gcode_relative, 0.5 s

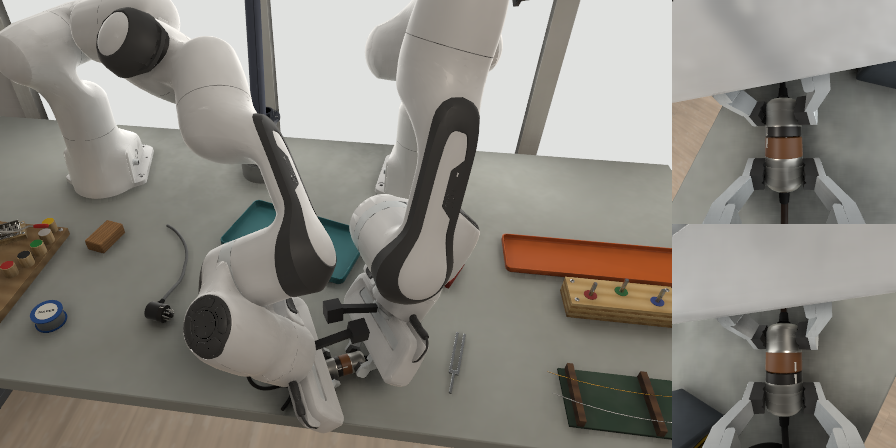R 557 195 25, -38 45 -81, 90 37 -22, 31. L 534 242 23, 35 -50 -79, -92 -36 -17, 30. Camera 1042 241 731, -76 -5 -65, -6 100 0

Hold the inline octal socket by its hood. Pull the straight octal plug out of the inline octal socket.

T1 G91 G1 X2.9 Y-8.6 Z-0.1 A0.1 B0.0 C-1.4 S0.4
T2 G91 G1 X0.0 Y0.0 Z0.0 A0.0 B0.0 C0.0 S0.4
